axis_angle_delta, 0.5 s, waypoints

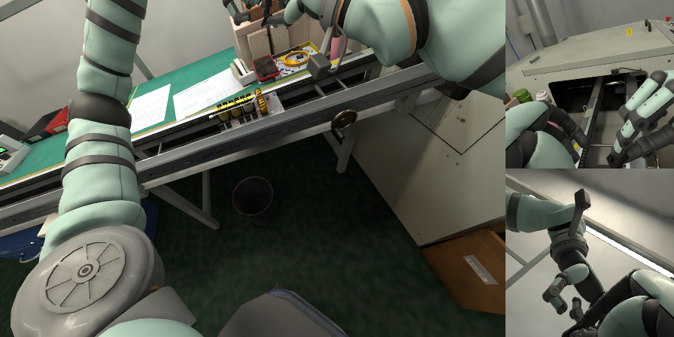R 607 268 1009, 24 85 -47, 16 44 88, 0, tips 13 33 104, 14 46 105, 6 38 53. L 616 298 1008, -7 -51 -86, -98 21 -5, 18, tips 14 -18 90, 14 -61 92, 5 -37 62. Camera 290 56 1101, 35 50 -79, 55 -79 -27

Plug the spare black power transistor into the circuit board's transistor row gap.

right thumb: 0.1 0.8 -0.3; index: 0.1 -0.7 -0.2; middle: 0.0 0.0 0.0
left position: 0.2 1.6 1.2; rotation: 0.59 -0.76 0.28 0.1; gripper: 2.0; thumb: 0.0 0.2 0.4; index: 0.0 -0.4 0.5; middle: 0.0 0.0 0.0
